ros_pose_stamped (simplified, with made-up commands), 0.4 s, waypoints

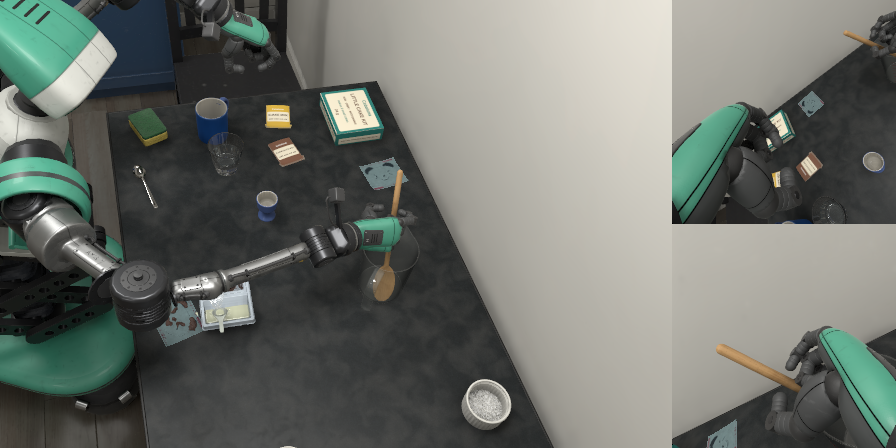R 813 -319 179, 54 74 -41, 83 -54 13, 16, tips 17 25 106, 17 69 107, 6 43 74, -10 40 65, -22 39 59. L 565 -69 372, 0 0 -100, -100 0 0, 14, tips 17 -26 106, 17 -67 107, 6 -43 74, -10 -41 66, -22 -39 59. Camera 356 -1050 1214, 25 55 -79, 95 -28 11
right_pose: {position: {x: 0.8132, y: -0.3191, z: 0.1794}, orientation: {x: -0.719, y: -0.431, z: -0.502, w: 0.213}}
right_gripper: {position: 0.0160}
right_thumb: {thumb_x: 0.0171, thumb_y: 0.0252, thumb_z: 0.1064}
right_index: {index_x: 0.0170, index_y: 0.0690, index_z: 0.1074}
right_middle: {middle_x: 0.0063, middle_y: 0.0434, middle_z: 0.0739}
right_ring: {ring_x: -0.0098, ring_y: 0.0403, ring_z: 0.0650}
right_little: {little_x: -0.0216, little_y: 0.0387, little_z: 0.0589}
left_pose: {position: {x: 0.5645, y: -0.0695, z: 0.3717}, orientation: {x: 0.707, y: -0.707, z: 0.000, w: 0.000}}
left_gripper: {position: 0.0140}
left_thumb: {thumb_x: 0.0170, thumb_y: -0.0263, thumb_z: 0.1058}
left_index: {index_x: 0.0174, index_y: -0.0672, index_z: 0.1074}
left_middle: {middle_x: 0.0061, middle_y: -0.0434, middle_z: 0.0744}
left_ring: {ring_x: -0.0099, ring_y: -0.0405, ring_z: 0.0660}
left_little: {little_x: -0.0217, little_y: -0.0394, little_z: 0.0594}

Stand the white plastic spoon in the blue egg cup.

right_pose: {position: {x: 0.8014, y: -0.3339, z: 0.1892}, orientation: {x: -0.719, y: -0.431, z: -0.502, w: 0.213}}
right_gripper: {position: 0.0132}
right_thumb: {thumb_x: 0.0171, thumb_y: 0.0266, thumb_z: 0.1063}
right_index: {index_x: 0.0170, index_y: 0.0670, index_z: 0.1074}
right_middle: {middle_x: 0.0063, middle_y: 0.0435, middle_z: 0.0740}
right_ring: {ring_x: -0.0098, ring_y: 0.0403, ring_z: 0.0658}
right_little: {little_x: -0.0215, little_y: 0.0387, little_z: 0.0592}
left_pose: {position: {x: 0.5645, y: -0.0696, z: 0.3720}, orientation: {x: 0.707, y: -0.707, z: 0.000, w: 0.000}}
left_gripper: {position: 0.0139}
left_thumb: {thumb_x: 0.0170, thumb_y: -0.0261, thumb_z: 0.1058}
left_index: {index_x: 0.0173, index_y: -0.0677, index_z: 0.1081}
left_middle: {middle_x: 0.0060, middle_y: -0.0433, middle_z: 0.0747}
left_ring: {ring_x: -0.0101, ring_y: -0.0402, ring_z: 0.0659}
left_little: {little_x: -0.0207, little_y: -0.0388, little_z: 0.0595}
